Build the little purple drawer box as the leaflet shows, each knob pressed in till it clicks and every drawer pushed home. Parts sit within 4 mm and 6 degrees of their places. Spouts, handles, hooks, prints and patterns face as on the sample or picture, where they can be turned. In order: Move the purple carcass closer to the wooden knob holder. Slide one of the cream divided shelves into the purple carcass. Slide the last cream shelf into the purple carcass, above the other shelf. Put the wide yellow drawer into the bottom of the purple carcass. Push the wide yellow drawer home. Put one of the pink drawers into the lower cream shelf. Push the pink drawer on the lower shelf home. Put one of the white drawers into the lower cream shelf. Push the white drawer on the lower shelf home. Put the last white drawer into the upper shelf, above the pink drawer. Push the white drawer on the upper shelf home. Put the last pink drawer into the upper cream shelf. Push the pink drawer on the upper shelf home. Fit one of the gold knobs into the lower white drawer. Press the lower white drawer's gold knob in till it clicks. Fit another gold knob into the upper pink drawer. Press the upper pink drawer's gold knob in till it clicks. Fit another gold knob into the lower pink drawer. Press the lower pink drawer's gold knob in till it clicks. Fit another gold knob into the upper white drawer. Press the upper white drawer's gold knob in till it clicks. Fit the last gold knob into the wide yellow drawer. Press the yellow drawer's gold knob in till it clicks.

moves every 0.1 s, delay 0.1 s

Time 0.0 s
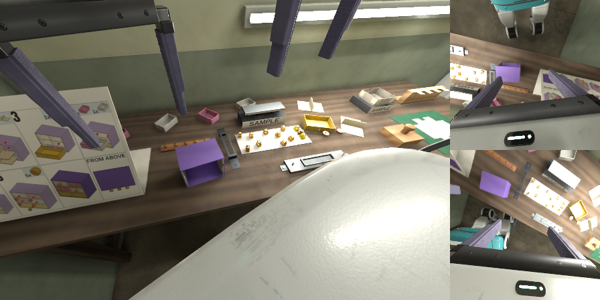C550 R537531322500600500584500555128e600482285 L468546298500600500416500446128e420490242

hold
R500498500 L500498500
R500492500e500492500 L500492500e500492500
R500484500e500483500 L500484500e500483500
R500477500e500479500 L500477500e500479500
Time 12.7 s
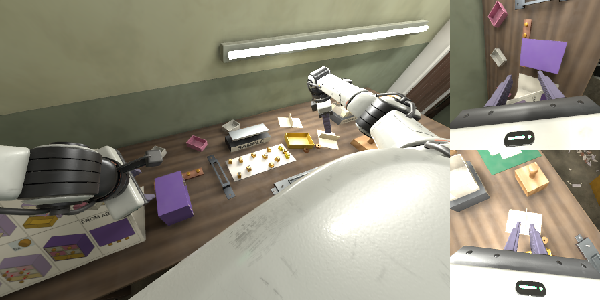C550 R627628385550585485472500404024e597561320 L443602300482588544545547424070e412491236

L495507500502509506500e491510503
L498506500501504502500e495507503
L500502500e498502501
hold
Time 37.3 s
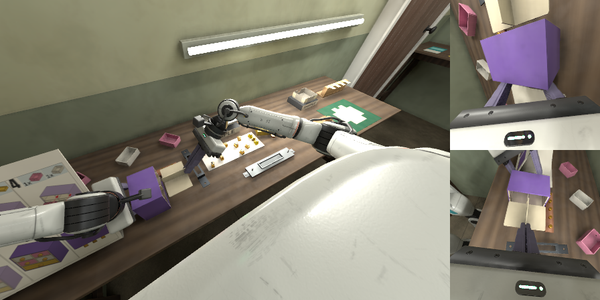C550 R467622324443575468451500587001e577579322 L422633303474585545542552426070e390532236

hold
R498500499
R496500497
R493500495
R491499494 L500501500
R491500495 L500502500
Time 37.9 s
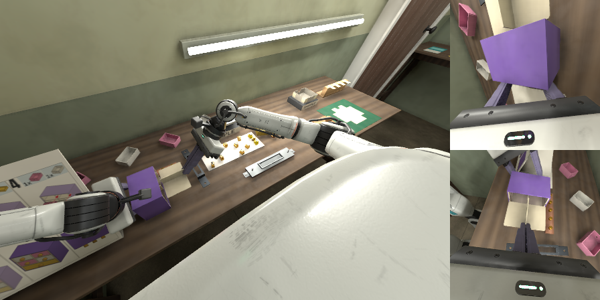C550 R465622323443575467451500587001e574579322 L422633303474585545542552426070e390532236

R491500495
R493500496 L501501500
R494500496
L502501501
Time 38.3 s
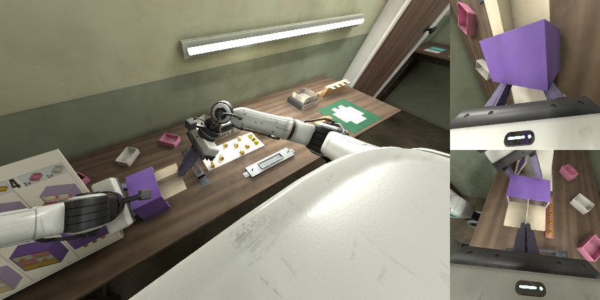C550 R462622321443575468451500587001e572580323 L421633303473585545543552426070e390533236

hold
hold
R496501497
R493501495
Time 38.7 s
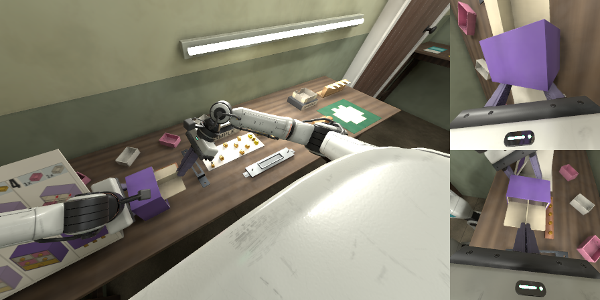C550 R461622321443576468451500587001e572580323 L421634303474585545543552426070e390533236

R490501493 L502502501
R486500491
R482500489 L503502501
R479501487 L503502501
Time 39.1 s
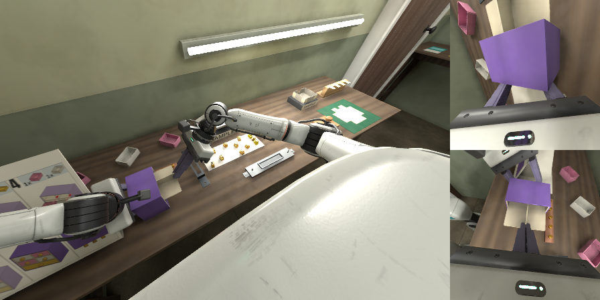C550 R457622318443576468451500587001e567581323 L421634303474585545543552426070e390533235

R476500485 L503503501
R475500485
R478501486
R483500489
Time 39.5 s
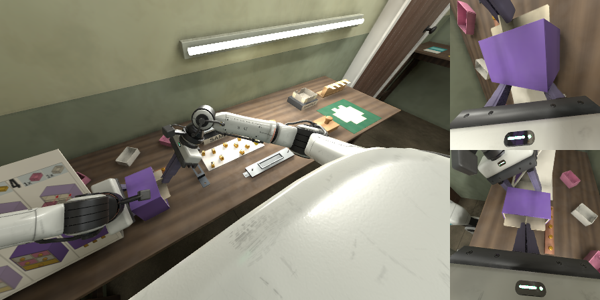C550 R448622313443576468451500587001e559582323 L421634303474585545543552426070e390533235

R486500491
R488500492
R491500493
R493501494
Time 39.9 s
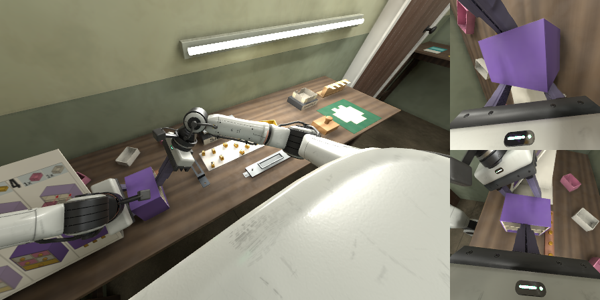C550 R444622311443576468451500587001e556583323 L420634303473585545543552427070e389533235

R495501496 L505502502
R498500497
R500500498
R501500499499500501523
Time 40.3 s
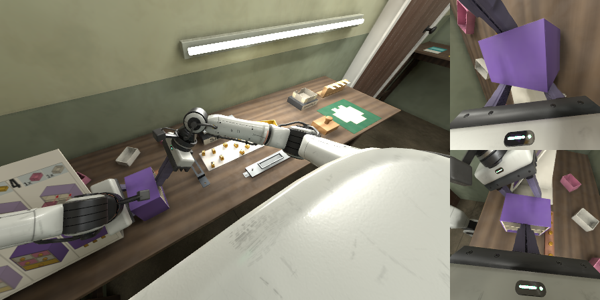C550 R445622312443576468451500587001e557583323 L421634303474585545543552426070e390533235

R501500499 L504501501500500500500
L503501501
R499500499500500500500
hold
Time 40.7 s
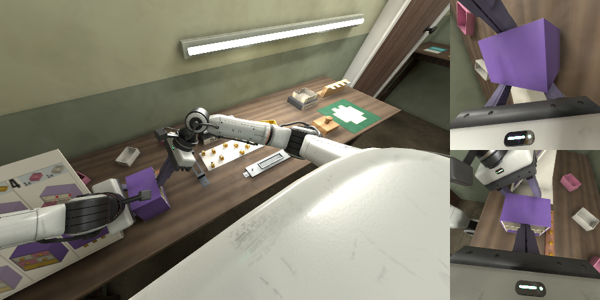C550 R445622311443576468451500587020e557583323 L422634303474585545543552426070e390534236

hold
hold
hold
R504498503
R511496507
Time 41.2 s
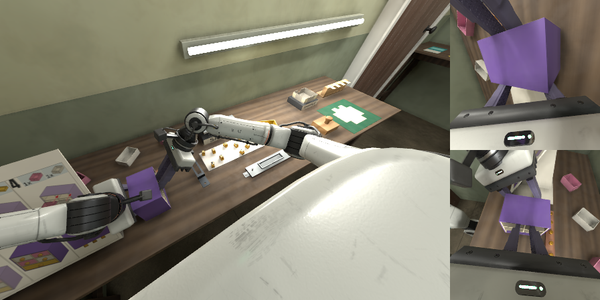C550 R446622312443576468451500587024e558583323 L422634303474585546543552426070e390534236

R521494513
R528494517500501499500
R535497524501502497500 L500499500
R540500529501503495500 L500498500
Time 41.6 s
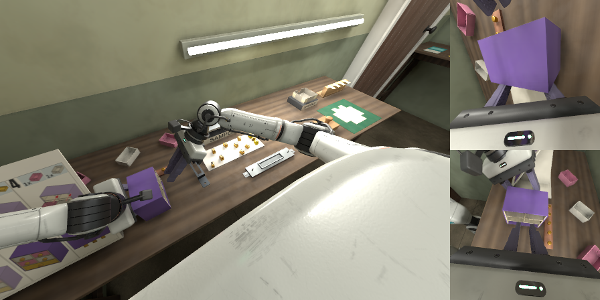C550 R458620319444577469452500588024e568580324 L422634303474585545543552426070e390534236

R541502531501504495500 L500497500
R541503531501504495500
R542503531501504494500 L500498500
R542503531501504494500 L500498500
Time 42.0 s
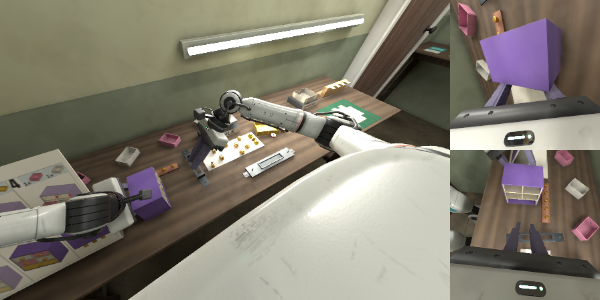C550 R476621333448582474458503591024e581574323 L422633303474585545543552426070e390533236

R541503531502504495500
R541503531502504495500
R542503531501505494500
R542502531501505494500 L499500500
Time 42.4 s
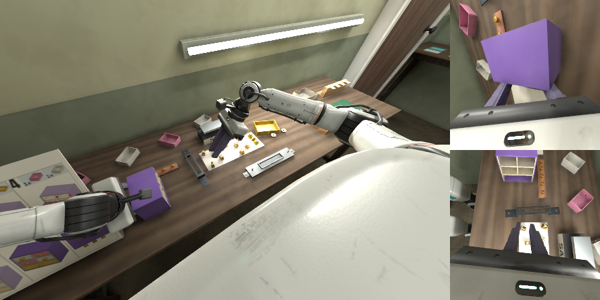C550 R495622347454586479465504594024e590568322 L422633303474585545543552426070e390533236

R541502531502504495500
R541503531502504495500
R542503531502505495500
R542502532502505495500
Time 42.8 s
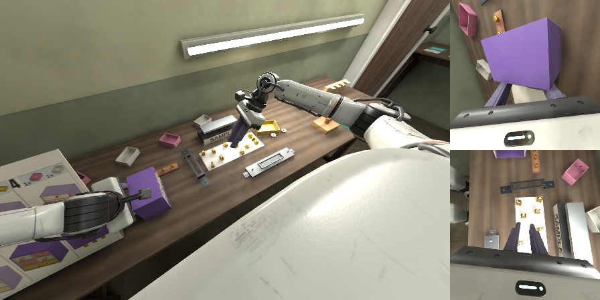C550 R514623361459590485472503596024e597563320 L422633303474585545543552426070e390533236

R542502531502504494500
R541502531503504495500
R541502531503505495500
R542502531502505495500
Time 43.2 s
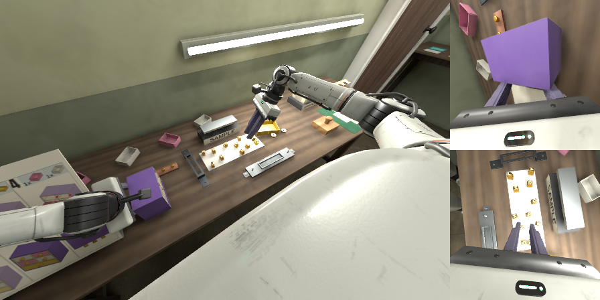C550 R533624375465593490479502598024e599560319 L422633303474585545543552426070e390533236

R542503531502505495500
R540503531502505495500
R537507528502504495500
R531511523502503496500
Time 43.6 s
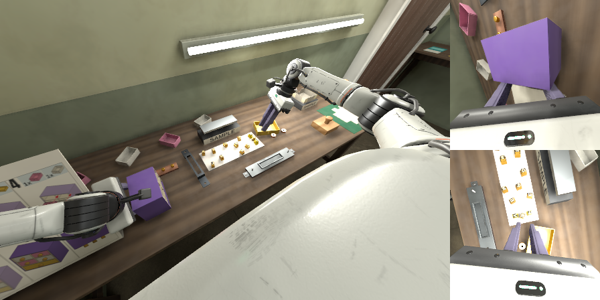C550 R551625388470595494486501599024e597559321 L422633303474585545543552426070e390533236

R518513514502502497500
R505513505
R500508500
hold
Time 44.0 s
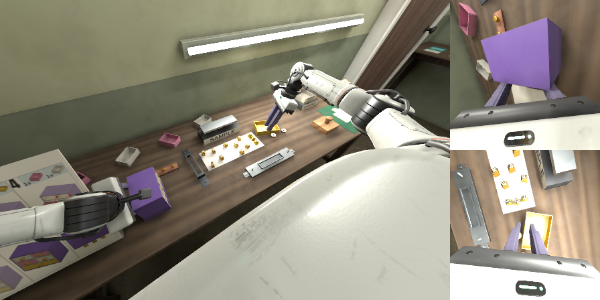C550 R556630392473596496487500599024e595560322 L422633303474585545543552426070e390533236

R500500500
hold
hold
R500505501
R500510501
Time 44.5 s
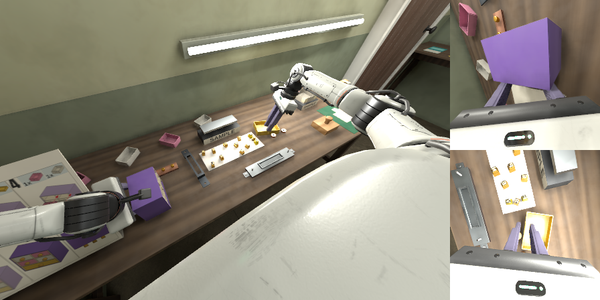C550 R556631392473596497487500599024e595561322 L422633303474585545543552426070e390533236

R499516501
R499519500
R500515500
R500508501
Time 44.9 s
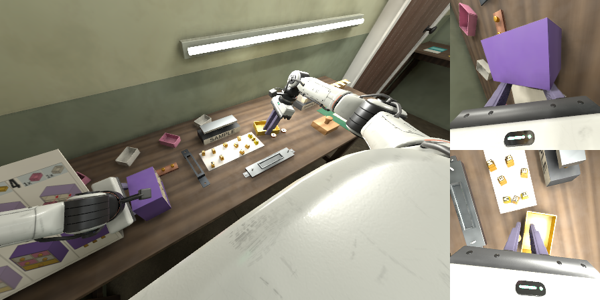C550 R556638392473596496487500599024e593563322 L422633303474585545543552426070e390533236

R500503500
hold
hold
R500499500500500501476
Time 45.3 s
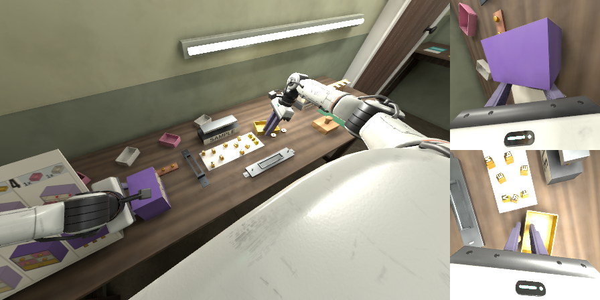C550 R556639392473596497487500599024e593563322 L422633303474585545543552426070e390533236

hold
R500500500
hold
hold
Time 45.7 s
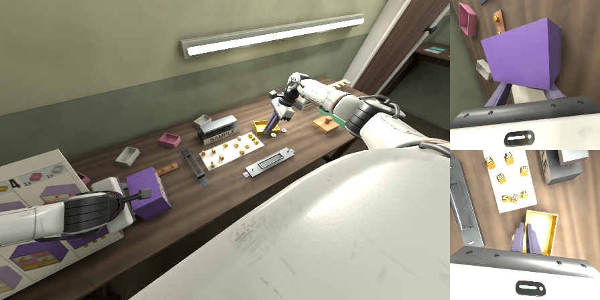C550 R556639392472596497487500599001e593563322 L422633303474585545543552426070e390533236

hold
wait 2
R500497500 L499496499
R500492500 L498490498
R500481500 L496481497
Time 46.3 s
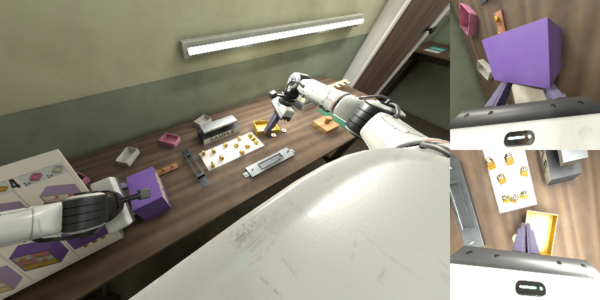C550 R556637392472596496487500599001e593563322 L421631303474585545543552426070e389531234

R499470498 L495471497500501500500e497477488
R497464490 L496462498e499470487
R494464481 L499457498
R492466475 L502456494
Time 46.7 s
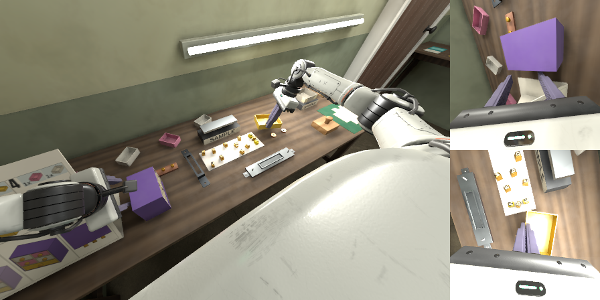C550 R554623388473596497488499599001e600557320 L420615302474585546542552426070e388520228

R490470474499500500500 L504458488
R492478479 L509466479
R495485486 L514475473e501481484
R497493493 L512483476
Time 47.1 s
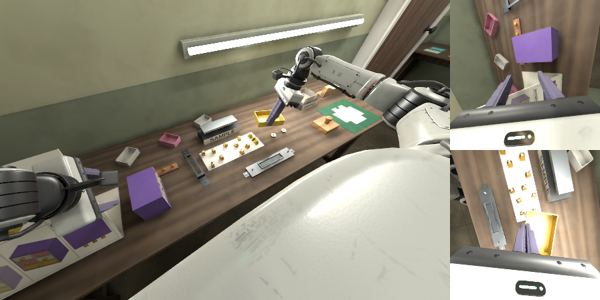C550 R551612378473596497488500599001e606552316 L424599293474585546542552426070e388510220

R499498498 L508490483
L504496492
L502499498
hold
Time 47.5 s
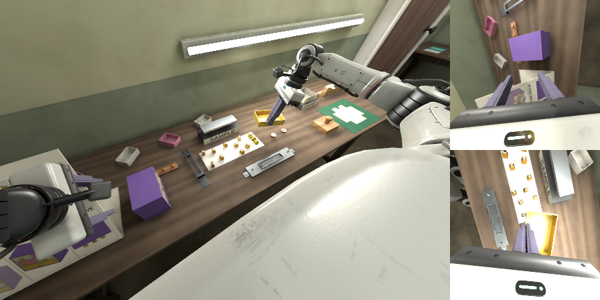C550 R550612378473596496488500599001e607552316 L426596288474585546542552426070e388508218

hold
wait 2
B501500505
B504500517
B508500534
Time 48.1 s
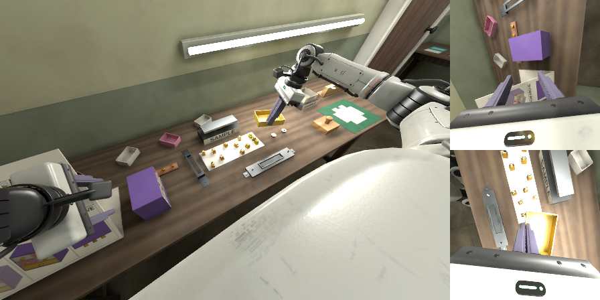C550 R550612378472596496488500599001e605552317 L426596289474585546542552426070e387508217

R498500501 L498501500 B512501549
R497500501 L498501499 B514501559
B515501561
B513500557
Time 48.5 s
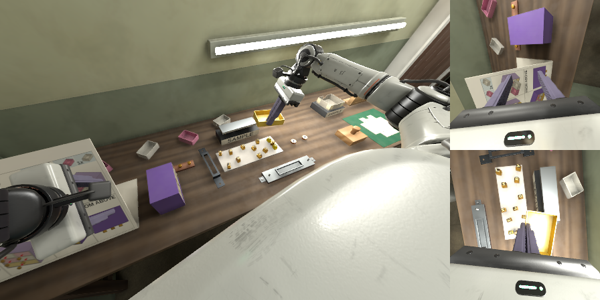C550 R550612378473596496487500599001e603552319 L426597288474585545542552426070e387508215

B511500548
B507500533
R501500499 B503500515
R503500499 L501499501
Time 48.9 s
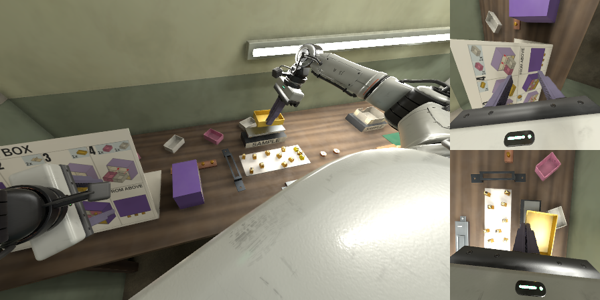C550 R550612378473596496487501599001e606552316 L426597288474585546542552426070e388508217

L502499501
hold
hold
hold
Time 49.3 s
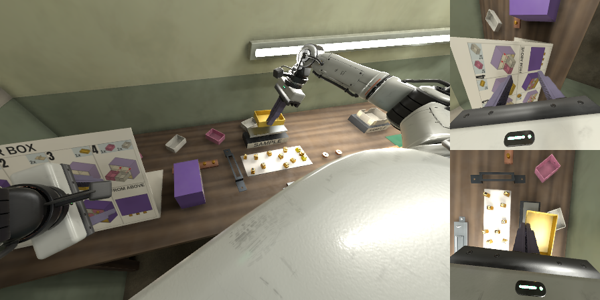C550 R551612378472596496488500599001e607552315 L426596289474585546542552426070e388508218

hold
R495499493501495499500 L502491502501502500500
R488498484501488499500 L505483505503504501500
R481499473501480498500 L515483516505506502500
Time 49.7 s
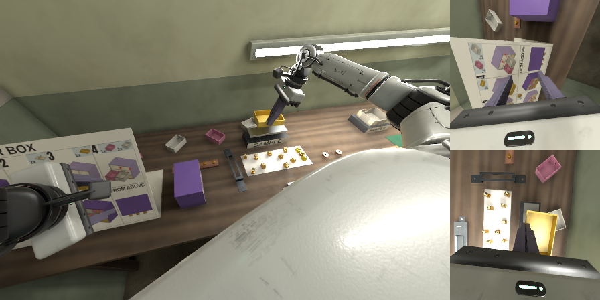C550 R549611376474596496482499598001e607552315 L427594289475585547540553426070e388507216

R475500464501474497500 L527488528506508502500
R471501461502471497500 L533494534507509502500e519496534
R470500460501471498500 L534499535507509503500e521499537
R471499459500471498500 L533509533507509503500e520509539
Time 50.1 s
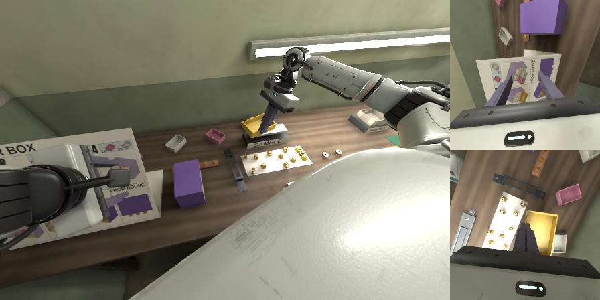C550 R537611360481598489445498583001e604554317 L439589301478579558529562427070e396505230

R471500459500470498500 L530521530508508503500e517520539
R470500460499470499500 L523532524507507502500e514527534
R470501460498471499500 L517539518506507502500e512533529
R471505461498470500500 L510545510e507536523
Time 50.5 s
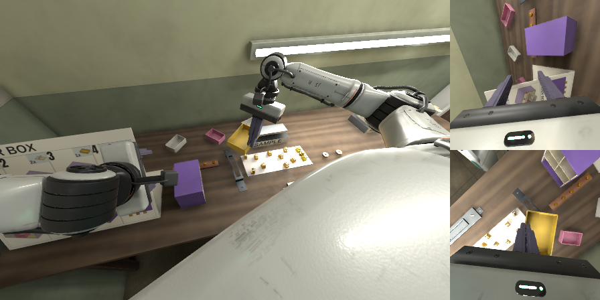C550 R524611342491598483413500550001e595559322 L451600314482572567518570431070e403516246

R473511463498469500500 L505548503502502500500e504538517
R478521469497468500500 L502547501e504538513
R482531474496469501500 L501544500e506535511
R487539481495472502500 L503534500
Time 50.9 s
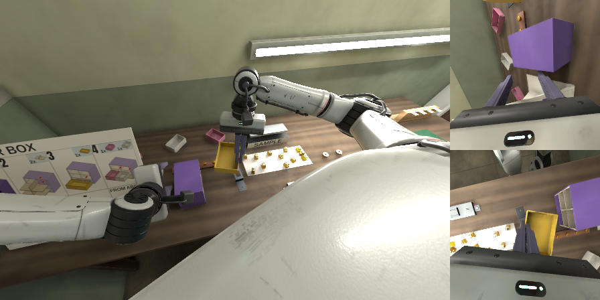C550 R513618327501597477400502503001e583567326 L453621316484569570516572432070e406532253

R490541486496475502500 L504523500
R490535491498484501500 L503514500
R488526495499493500500 L502507500
R490514497 L502503500
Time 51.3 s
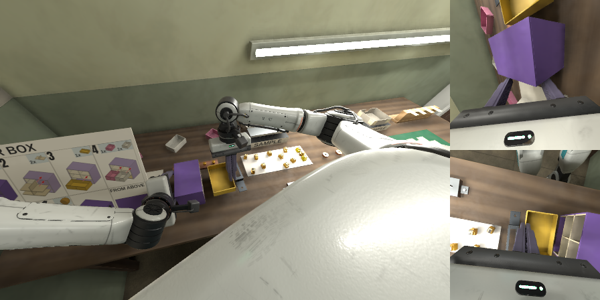C550 R508635321508596473404500472001e575574325 L455630316484569570516572432070e407538254

R493504498
R496500499501500501500 L500500500
hold
hold
